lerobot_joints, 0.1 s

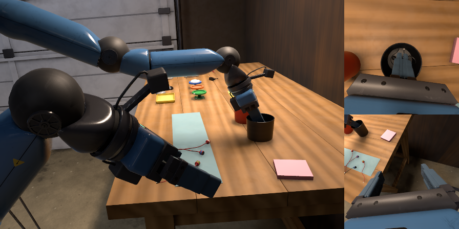R joints 16 3 133 29 -92 154, 530 -233 152, 71 30 -64, 39 -92 0, 94. L joints -3 56 33 8 -64 163, 811 157 39, 42 -14 -90, -30 -95 0, 3. Torso joints 613. Camera 477 -613 377, 9 94 -33, 99 -12 -8
{"right_j1.pos": 15.9, "right_j2.pos": 2.6, "right_j3.pos": 132.6, "right_j4.pos": 28.6, "right_j5.pos": -92.0, "right_j6.pos": 153.6, "right_grip.pos": 100, "left_j1.pos": -2.6, "left_j2.pos": 55.5, "left_j3.pos": 33.4, "left_j4.pos": 7.6, "left_j5.pos": -63.6, "left_j6.pos": 163.4, "left_grip.pos": 3, "t1.pos": 613.1}

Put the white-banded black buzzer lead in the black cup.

{"right_j1.pos": 15.9, "right_j2.pos": 2.7, "right_j3.pos": 132.5, "right_j4.pos": 28.6, "right_j5.pos": -92.1, "right_j6.pos": 153.6, "right_grip.pos": 100, "left_j1.pos": -2.6, "left_j2.pos": 56.4, "left_j3.pos": 31.3, "left_j4.pos": 7.5, "left_j5.pos": -62.8, "left_j6.pos": 163.3, "left_grip.pos": 14, "t1.pos": 613.1}
